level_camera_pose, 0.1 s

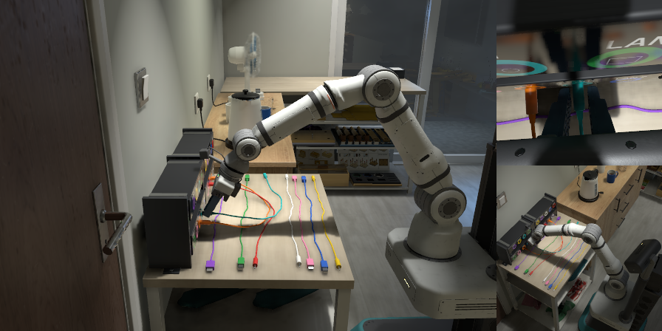R -118 565 1120, -49 87 1, 3 0 100, 18. Base. Camera 624, 0 36 93, 100 1 0
R471641530451587501503500600018 B500500500

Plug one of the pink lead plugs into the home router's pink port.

R472639530451587500500500600026
